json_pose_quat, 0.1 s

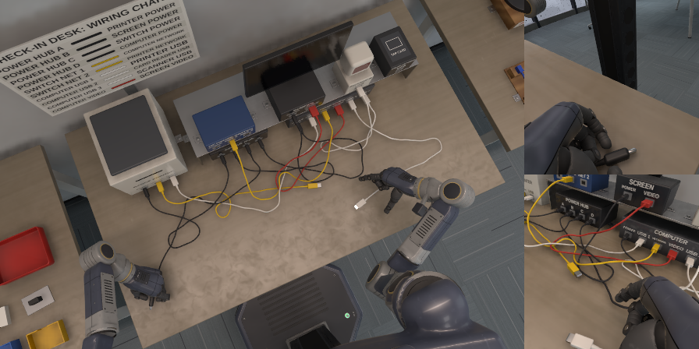R 317 -339 820, -10 46 -88, 98 21 0, 71, tips 16 -12 123, 15 106 123, 6 43 74, -10 40 66, -21 39 59. L 314 378 759, -41 24 -88, 52 86 0, 11, tips 17 -29 106, 17 -66 108, 6 -43 74, -10 -41 66, -22 -40 59. Base. Camera 302 36 1996, 17 -8 -98, -42 -91 0
{"right": {"position": [0.317, -0.339, 0.820], "rotation": [0.189, -0.612, -0.753, -0.152], "gripper": 0.071, "thumb": [0.016, -0.012, 0.123], "index": [0.015, 0.106, 0.123], "middle": [0.006, 0.043, 0.074], "ring": [-0.010, 0.040, 0.066], "little": [-0.021, 0.039, 0.059]}, "left": {"position": [0.314, 0.378, 0.759], "rotation": [0.236, -0.260, -0.934, -0.065], "gripper": 0.011, "thumb": [0.017, -0.029, 0.106], "index": [0.017, -0.066, 0.108], "middle": [0.006, -0.043, 0.074], "ring": [-0.010, -0.041, 0.066], "little": [-0.022, -0.040, 0.059]}, "base": [0.000, 0.000, 0.000]}

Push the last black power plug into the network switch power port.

{"right": {"middle": [0.007, 0.043, 0.074]}, "left": {"rotation": [0.235, -0.260, -0.934, -0.065], "gripper": 0.007, "thumb": [0.017, -0.033, 0.106], "index": [0.017, -0.061, 0.108], "middle": [0.006, -0.044, 0.074], "little": [-0.021, -0.040, 0.060]}}
